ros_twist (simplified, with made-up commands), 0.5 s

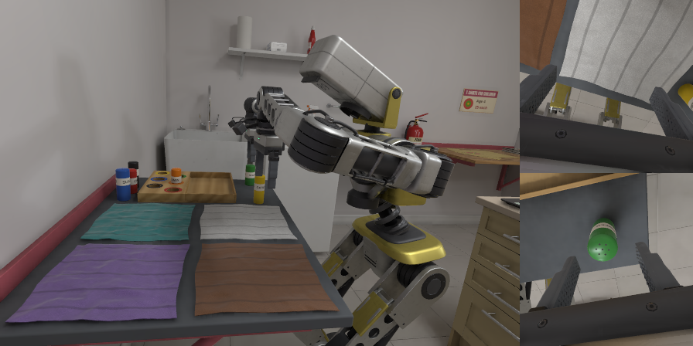R 273 -442 117, -1 0 -100, -8 -100 0, 66. L 341 -17 149, 0 0 -100, 0 -100 0, 110. Base. Camera 581 743 363, -27 -93 -25, -96 27 6

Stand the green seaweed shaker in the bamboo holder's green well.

right_twist: {linear: {x: 0.001, y: 0.008, z: -0.004}, angular: {x: 0.00, y: -0.01, z: 0.02}}
right_gripper: {position: 0.066}
left_twist: {linear: {x: 0.000, y: 0.000, z: 0.000}, angular: {x: 0.00, y: 0.00, z: 0.00}}
left_gripper: {position: 0.110}
cmd_vel: {linear: {x: 0.000, y: 0.000}, angular: {z: 0.000}}
